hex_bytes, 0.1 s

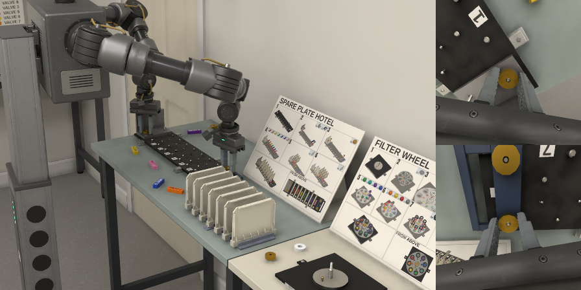R 36 904 2072, 0 100 0, -68 0 74, 29. L -279 905 2436, 0 100 0, -96 0 27, 29. Base. Camera 947, 0 37 93, 100 0 0

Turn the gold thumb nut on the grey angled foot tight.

8008008008008009069A08008008007FE806904A64800800800
